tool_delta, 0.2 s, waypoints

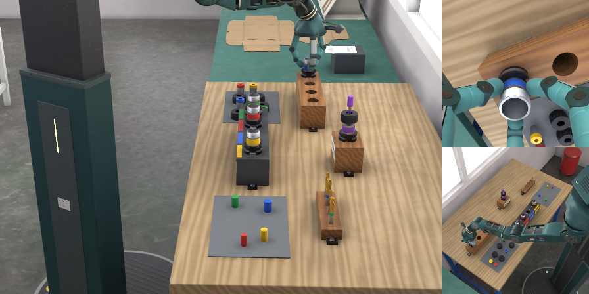R 266 736 2179, 0 100 -1, -80 0 -60, 29, tips 0 -24 152, 20 11 152, -20 11 153. Base. Camera 849, 0 42 91, 100 1 0

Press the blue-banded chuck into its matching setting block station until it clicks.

R500500495500500500481t500523489i474485483m528483482 B500500500
